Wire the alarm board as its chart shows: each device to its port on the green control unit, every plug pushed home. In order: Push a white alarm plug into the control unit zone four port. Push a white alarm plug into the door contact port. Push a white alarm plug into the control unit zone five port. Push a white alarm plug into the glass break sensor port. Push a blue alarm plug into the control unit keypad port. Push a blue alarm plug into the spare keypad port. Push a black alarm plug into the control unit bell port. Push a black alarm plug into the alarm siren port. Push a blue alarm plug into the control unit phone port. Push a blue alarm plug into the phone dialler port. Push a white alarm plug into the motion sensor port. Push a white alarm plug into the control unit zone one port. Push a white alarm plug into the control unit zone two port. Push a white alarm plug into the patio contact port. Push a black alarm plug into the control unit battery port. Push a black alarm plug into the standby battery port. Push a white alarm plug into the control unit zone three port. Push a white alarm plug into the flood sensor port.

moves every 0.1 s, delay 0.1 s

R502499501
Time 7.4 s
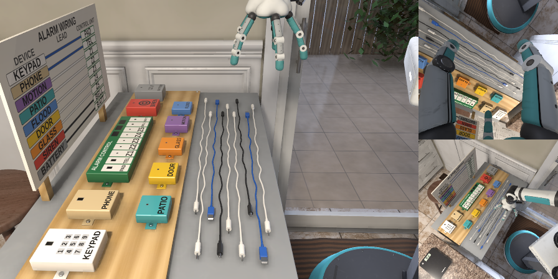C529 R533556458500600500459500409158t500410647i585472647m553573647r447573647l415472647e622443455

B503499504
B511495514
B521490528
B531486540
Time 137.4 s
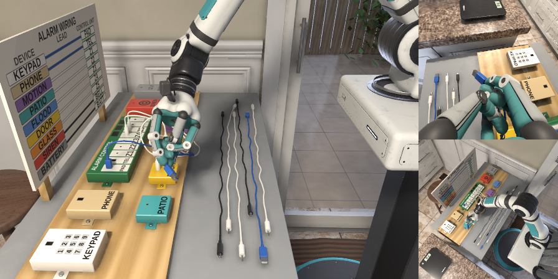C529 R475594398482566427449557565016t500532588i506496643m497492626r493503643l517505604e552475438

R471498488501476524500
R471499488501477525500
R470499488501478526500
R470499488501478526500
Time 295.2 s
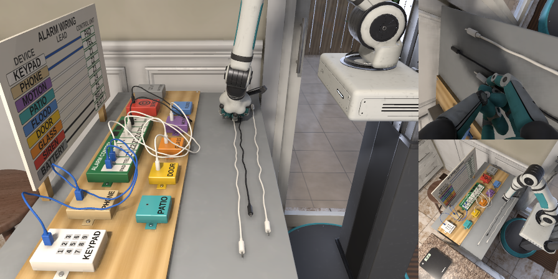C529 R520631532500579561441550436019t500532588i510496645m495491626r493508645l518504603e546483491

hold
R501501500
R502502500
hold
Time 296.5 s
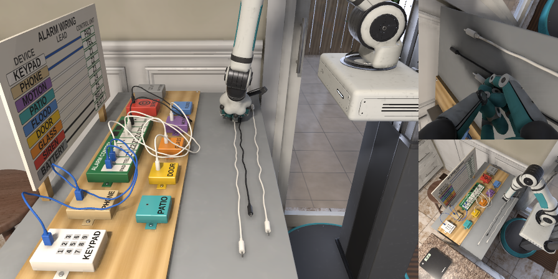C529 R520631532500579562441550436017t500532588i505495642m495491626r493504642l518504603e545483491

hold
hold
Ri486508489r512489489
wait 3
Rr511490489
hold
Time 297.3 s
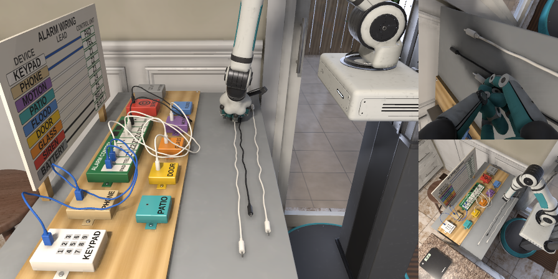C529 R520631532500579562441550436017t500532588i505495642m495491626r494504642l518504603e545483491

hold
hold
hold
R501487496500499502500
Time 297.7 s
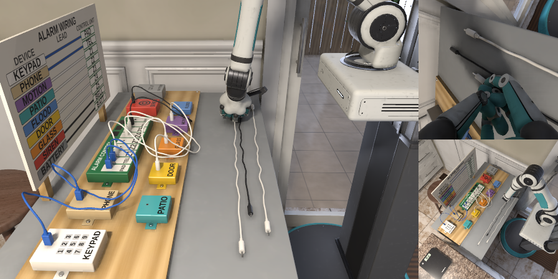C529 R520631532500579562441550436017t500532587i505495642m495491626r494503641l518504603e545483491

R499473491499499504500
R492458486497503506500
R484449482495508507500
R477447481490513508500
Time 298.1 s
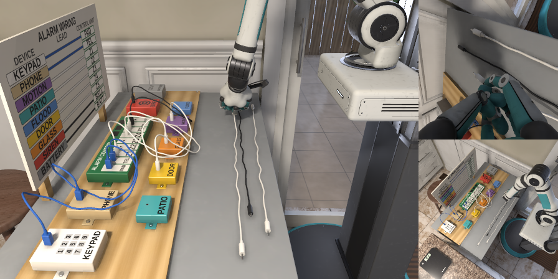C529 R517618527496580559436544436017t500532588i505495642m495491626r494503641l518504603e560471487

R474449481485515509500
R474452483482516509500
R475455483479515509500
R473461482477513510500
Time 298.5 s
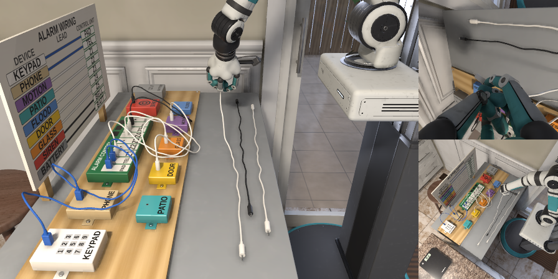C529 R508599519496590544421524444017t500532587i505495642m495491626r494503641l518504603e574463487

R470467480475511510500
R466477478474509509500
R464485476474507509500
R463493475474506509500
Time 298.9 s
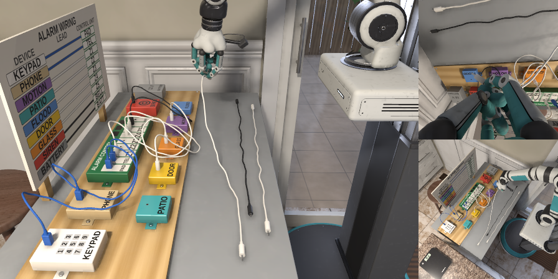C529 R495585509488599511411494456017t500532588i505495642m495491626r494503641l518504603e581460490

R462497475474506510500
R463499475474505511500
R463500475475505512500
R462501474477506513500
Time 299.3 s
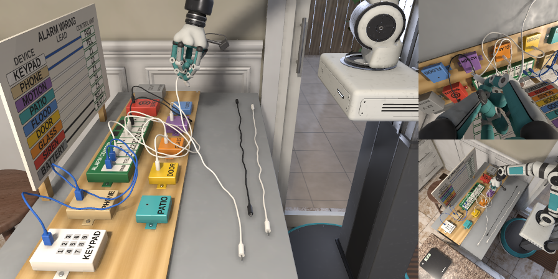C529 R478583496474593476410467471017t500532588i505495642m495491626r494503641l518504603e574463493

R462501473479506514500
R461501472481506515500
R460503470483507515500
R459510469485507515500
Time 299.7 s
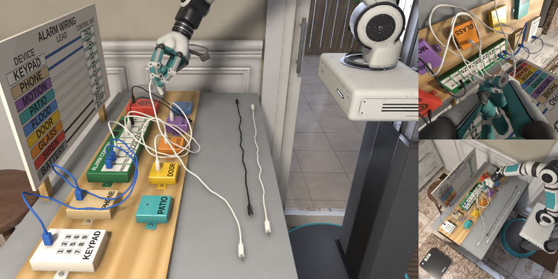C529 R460583483454575452417445492017t500532588i505495642m495491626r494502641l518504603e564469496

R460521470488508513500
R466537475490510509500
R475548481493510505500
R485545488496507502500
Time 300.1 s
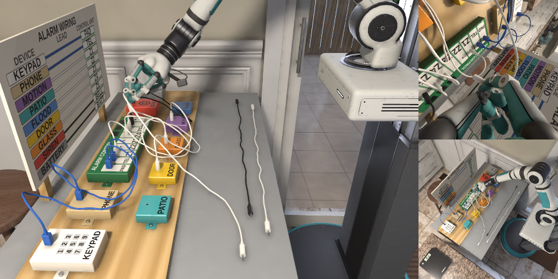C529 R441595469435555447429432515017t500532588i505495642m495491626r494502641l518504603e545484493

R491535493
R496521497499501500500
R499510499
hold
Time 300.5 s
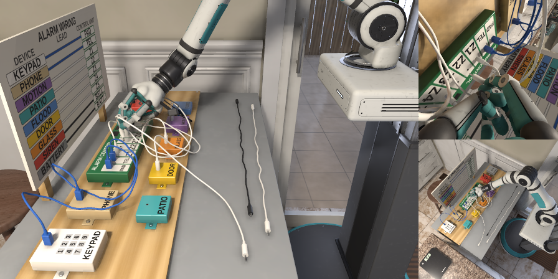C529 R437607465433554449430432520016t500532587i505495642m495491626r494502641l518504603e539491492

hold
hold
hold
hold
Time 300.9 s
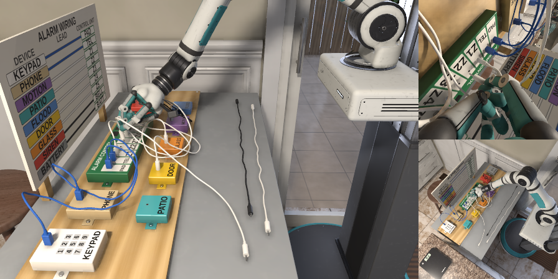C529 R437608465433553449430432520017t500532588i505495642m495491626r494502641l518504603e538492492

R499501499
R496502498
R495503498
R496503499
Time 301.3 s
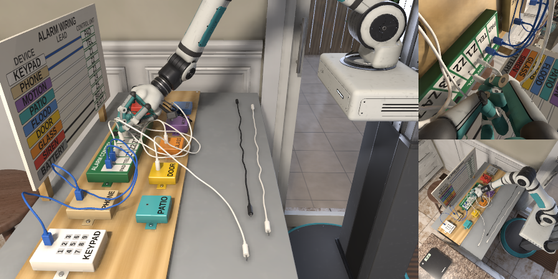C529 R436609465433554449430432520016t500532587i505495642m495491626r494502641l518504603e537493492

R497504500
R498505501
R501504502501500498500
R504502503503500496500
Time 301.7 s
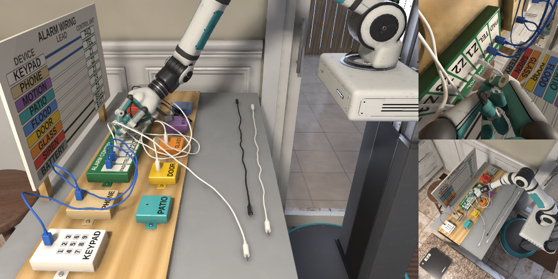C529 R434611464433554449430432520017t500532588i505495642m495491626r494502641l518504603e536495491

R504502502505499493500
R504503501507499491500
R502503500508500489500
R501502500509500487500
